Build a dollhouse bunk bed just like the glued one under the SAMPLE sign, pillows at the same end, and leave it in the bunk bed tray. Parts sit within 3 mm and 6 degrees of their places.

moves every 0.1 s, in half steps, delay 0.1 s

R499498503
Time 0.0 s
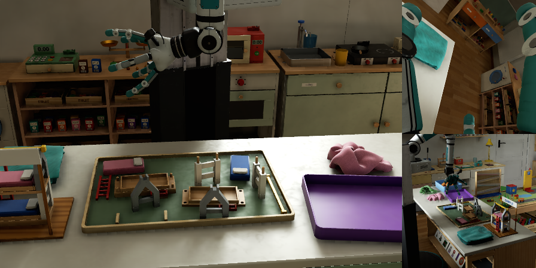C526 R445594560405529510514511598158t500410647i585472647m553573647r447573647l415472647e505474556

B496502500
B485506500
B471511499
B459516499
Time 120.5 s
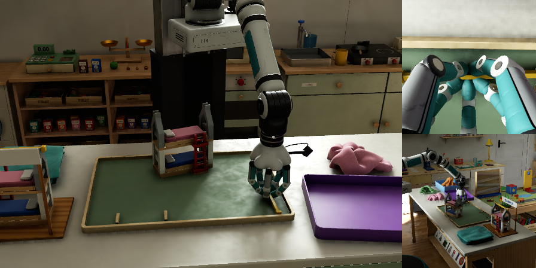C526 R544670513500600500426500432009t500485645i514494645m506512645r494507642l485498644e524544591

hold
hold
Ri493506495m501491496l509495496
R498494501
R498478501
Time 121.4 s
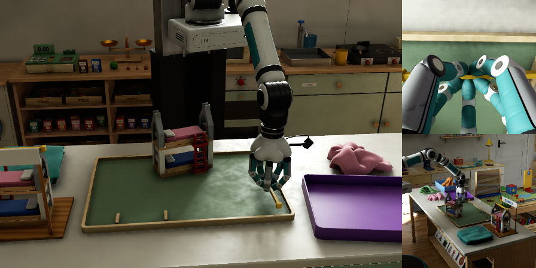C526 R544660513500600500426500432009t500485645i514495645m506512645r495507642l485497645e524535593

R498428501
R498428501
R499428503
R499430503
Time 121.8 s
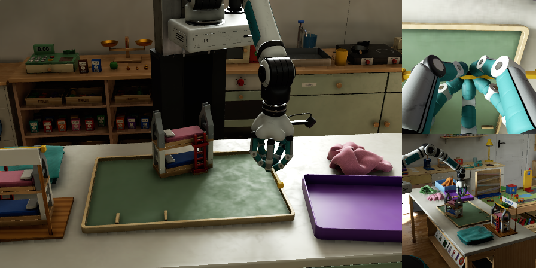C526 R544645513500600500426500432009t500485646i514495645m506513645r495507642l485497645e523526597

R498428501t499508496i491508494m503490497
R496426501
R490424508502504499500
R477422518502514499500
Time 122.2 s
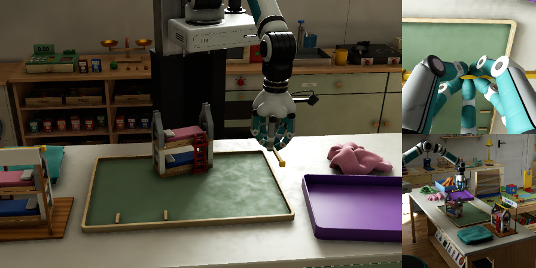C526 R544630513500600500426500432009t500485646i514495645m506512645r495507642l485497645e521517601

R460426529500526500500
R435446547500542500500
R414468561500554500500
R400484569500562500500
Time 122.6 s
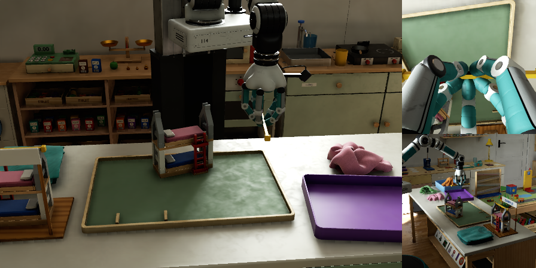C526 R533617521500600500412500452009t500485646i514495645m506512645r495506642l485497645e515504610

R398494574502566499500
R396498575503568501500
R396498575501566502500
R396498575501566502500
